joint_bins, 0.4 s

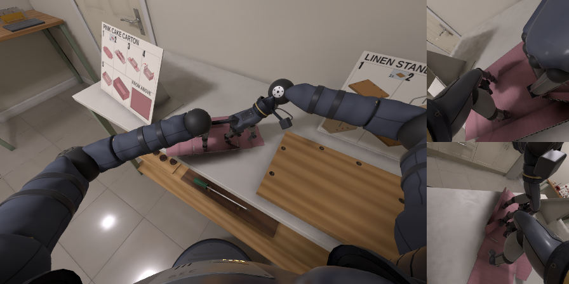R joints 79 47 -91 96 111 -58 -55, 493 -130 29, 0 -1 -100, -7 100 -1, 41, tips 15 8 117, 15 85 117, 6 43 74, -10 40 66, -22 39 59. L joints 60 18 -74 104 26 -94 78, 528 4 15, 0 -1 -100, -100 -7 0, 52, tips 15 -1 124, 15 -92 125, 6 -44 74, -10 -41 66, -22 -39 60. Torso joints 694. Base. Head -4 53. Camera 121 -5 518, 61 -4 -79, -7 -100 0

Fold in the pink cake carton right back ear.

130 130 127 120 135 123 117 110 128 128 128 128 128 128 128 128 128 128 128 128 128 128 128 128 128 128 128 128 128 128 143 128 128 128 128 127 128 128 128 128 128 128 128 128 128 128 128 128 128 128 128 128
